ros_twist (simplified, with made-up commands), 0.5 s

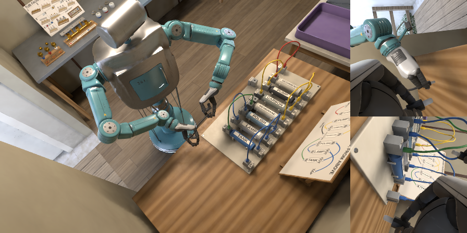R 522 25 126, 82 -13 -55, 23 97 12, 3, tips 15 34 123, 17 59 125, 7 44 64. L 473 166 219, 73 -21 -65, 30 95 2, 2, tips 15 -36 124, 16 -61 125, 7 -45 63. Base. Camera 896 -84 1147, -49 9 -87, 50 84 -20

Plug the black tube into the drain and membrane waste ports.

right_twist: {linear: {x: -0.095, y: 0.087, z: 0.065}, angular: {x: -0.23, y: -0.08, z: 0.09}}
right_gripper: {position: 0.000}
right_thumb: {thumb_x: 0.000, thumb_y: 0.000, thumb_z: 0.000}
right_index: {index_x: 0.000, index_y: 0.000, index_z: 0.000}
right_middle: {middle_x: 0.000, middle_y: 0.001, middle_z: -0.002}
left_twist: {linear: {x: -0.013, y: 0.085, z: -0.100}, angular: {x: -0.12, y: -0.29, z: 0.21}}
left_gripper: {position: 0.000}
left_thumb: {thumb_x: 0.000, thumb_y: 0.000, thumb_z: 0.000}
left_index: {index_x: 0.000, index_y: 0.000, index_z: 0.000}
left_middle: {middle_x: 0.000, middle_y: 0.000, middle_z: 0.000}
cmd_vel: {linear: {x: 0.000, y: 0.000}, angular: {z: 0.000}}
